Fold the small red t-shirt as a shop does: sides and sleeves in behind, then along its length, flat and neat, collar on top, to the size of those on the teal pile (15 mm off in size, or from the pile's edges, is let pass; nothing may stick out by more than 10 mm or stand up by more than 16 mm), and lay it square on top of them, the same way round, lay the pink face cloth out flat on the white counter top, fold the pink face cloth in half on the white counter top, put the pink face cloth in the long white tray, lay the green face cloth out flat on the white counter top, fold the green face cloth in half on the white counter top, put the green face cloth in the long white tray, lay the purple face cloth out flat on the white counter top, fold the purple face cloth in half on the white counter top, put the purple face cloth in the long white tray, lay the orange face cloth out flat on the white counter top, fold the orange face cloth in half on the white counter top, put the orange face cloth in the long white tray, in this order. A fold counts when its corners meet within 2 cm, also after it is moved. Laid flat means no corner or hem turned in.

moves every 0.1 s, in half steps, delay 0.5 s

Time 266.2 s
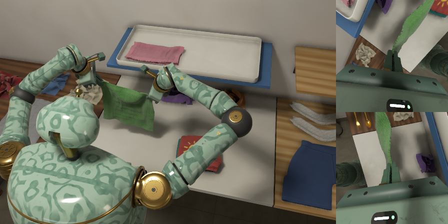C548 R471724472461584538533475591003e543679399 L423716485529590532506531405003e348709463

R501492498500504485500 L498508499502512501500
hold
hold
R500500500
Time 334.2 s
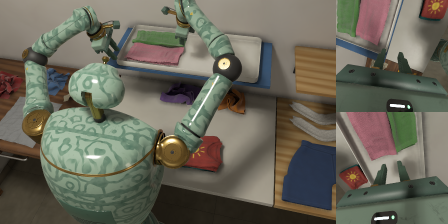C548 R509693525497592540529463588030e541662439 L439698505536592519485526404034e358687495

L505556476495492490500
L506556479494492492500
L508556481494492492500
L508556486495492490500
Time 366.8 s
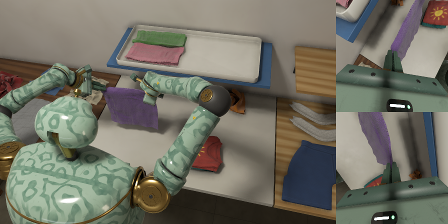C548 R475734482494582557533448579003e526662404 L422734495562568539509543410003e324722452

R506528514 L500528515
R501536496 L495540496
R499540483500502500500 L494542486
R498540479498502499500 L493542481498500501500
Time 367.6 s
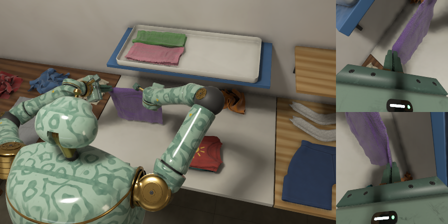C548 R478748492502569572531431565003e525672413 L425747506559558557522557420003e327734450

R494534465489500503500 L489534466493506504500
R494534465489498501500 L489534466491506503500
R494532465489498501500e512522502 L489532467491506503500
R494532465489500501500e516528501 L489532467493506502500
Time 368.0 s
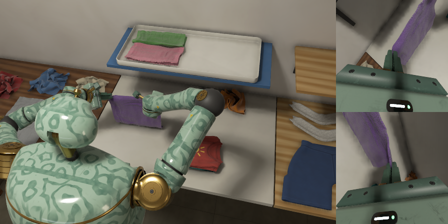C548 R477756487501572569532434568003e525675414 L424755501559560554519554418003e324736447

R494532465489500501500 L489532466493506502500
R494534465489498501500 L489532466491506503500
R494532465489498501500 L489530466491506503500
R494532465489498501500 L490532464491506503500
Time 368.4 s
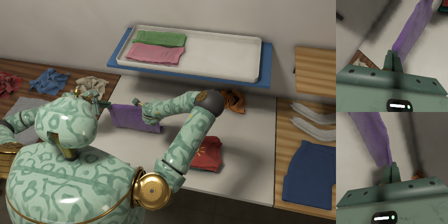C548 R475763480499577564531439573003e526678415 L422762494560564548516550415003e321737444

R494532465489500501500 L489532466491506503500
R494532465489500501500 L489532466491506503500
R492532464487498500500 L489532466493506504500
R492534464488498498500 L489534466493506504500
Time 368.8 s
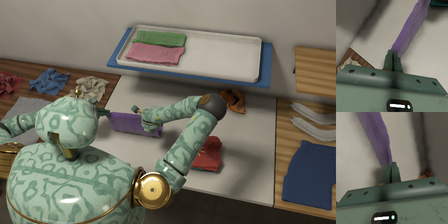C548 R473770474497581558531445578003e528682416 L420769487561567542511545411003e318738441

R494534465490498499500 L489534466493506502500
R494534465489500501500 L489532466491506502500
R493532467489500501500 L489532466491506503500
R492532464489498501500 L489532466493506504500
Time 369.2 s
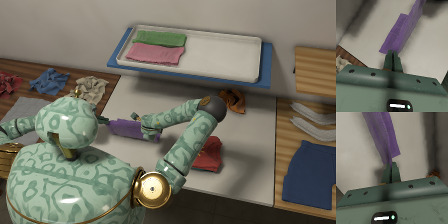C548 R472776466496585552531451582003e528686417 L418775480562570535507540408003e315739438

R492532464491498502500 L489534466493506502500
R492532464492498500500 L489532466493506502500
R494532465492500500500e506534502 L489532466493506502500
R494532465492500500500e508534500 L489532466493504502500
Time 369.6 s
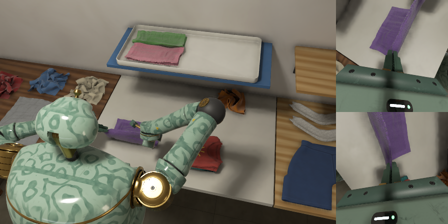C548 R470783459495589546530457585003e527690418 L417782473562573529502535406003e313740435

R492532464494500500500 L488532463495504503500
R492532464492500500500 L488532463495504503500
R491530466 L488532465495504503500
R493528467494498498500 L489530467495504503500
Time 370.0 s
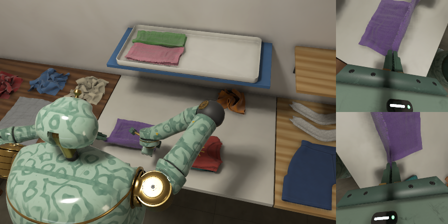C548 R468790452494591541529463588003e528696419 L415789466562575523498530405003e311741433

R496518478496498499500 L494518479
L497508491
hold
hold
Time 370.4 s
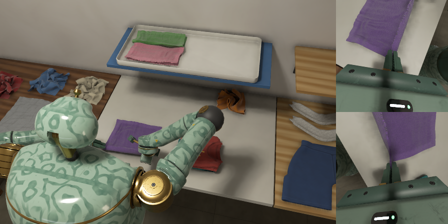C548 R466797445493593536529467590003e527702420 L413796459562576518495527404003e310742429

R500504492494500500513 L498502493496502507514
R496506484487500500517 L496504486493504517518
R495502482482498499500 L495502482489506524500
R494496484478498498500 L493498483488508528500
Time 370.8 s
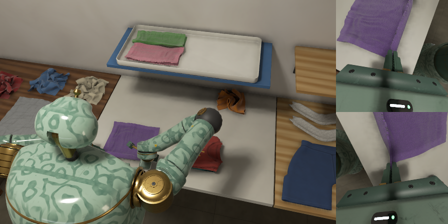C548 R465800442493594534528469591003e527704421 L412799455562577516494525403003e309743428

R495496482478498498500 L487496481487510530500
R494496477477498499500 L482496478487510530500
R493496473479498500500 L480494475489508528500
R493492473482498499500 L478490475490508526500
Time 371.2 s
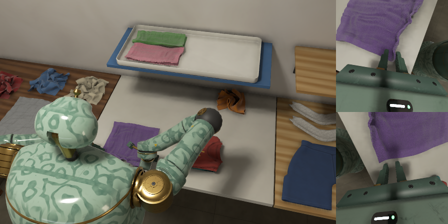C548 R465801440493596529528474592020e526703421 L411800454556582512490522403021e311743431

R494484477484498497500e490480505 L482484478491506522500
R495476482486498498500e491474503 L488476484490506518500
R498470493490498499500e496474499 L497470495495504511500
R503470505496500501503e502478494 L505468506498502506503
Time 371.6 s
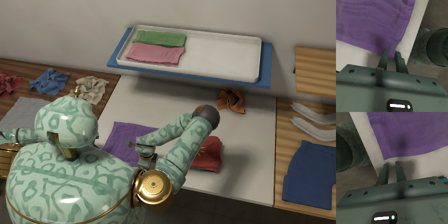C548 R464800436494599513526489596020e524701422 L408799450539592501480510402021e316741437

R506476516 L510476516501500504500
R507484527501500498504 L509484526500500506504
R509490540 L511490539502500509500
R511494555499500498505 L513494554503500511504
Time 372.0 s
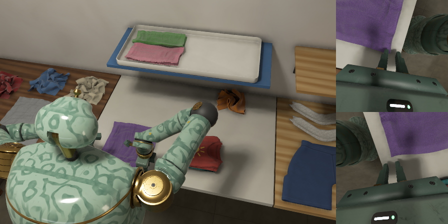C548 R463797431495600502525499597020e523696423 L405795446525597494475501403021e320738442

R514496573499500498500 L519498570503498511500
R515500584 L522500580503498511500
R514504579501500498500 L519504577503500509500
R513506569501500498500 L516506565504500507503
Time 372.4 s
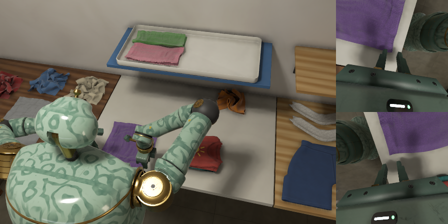C548 R464792436496600501525500597027e523693422 L406791450520598494475500403027e324736447

R511506562 L514508558502500507500
R511506562501500498503 L514508556502500507500
R510508564 L514510558502500507500
R510508566 L513510560503500505500
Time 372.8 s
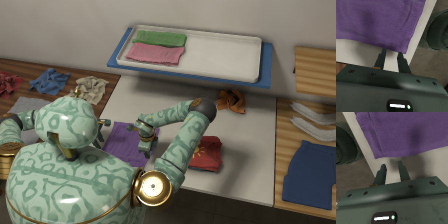C548 R467792451497600501525500597032e520694424 L410791465512599496475499403031e334735453

R510508564 L515510561503500505500
R511510568501500498500 L517512563503500505500
R513514583 L521516577503500505500
R514518594501500498500 L523518584502500507500
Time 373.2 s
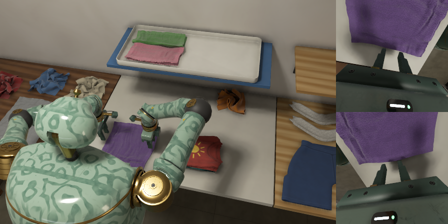C548 R469794465499600500525500597035e516698427 L414793478507600497475499403034e342734456

R510512566 L516512559503500505500
L506504523
hold
hold
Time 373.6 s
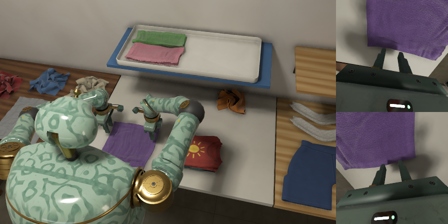C548 R471796479499600500525500597035e508705430 L417796491503600498475499403034e353735459

hold
hold
hold
L501500498
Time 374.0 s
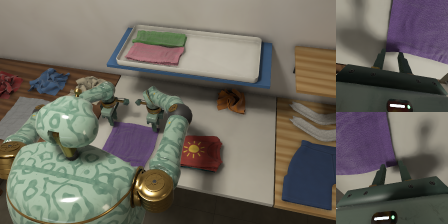C548 R473798490500600500525500597035e502710432 L420798502500600499475499403034e361734460

hold
hold
hold
R500504500 L502502501
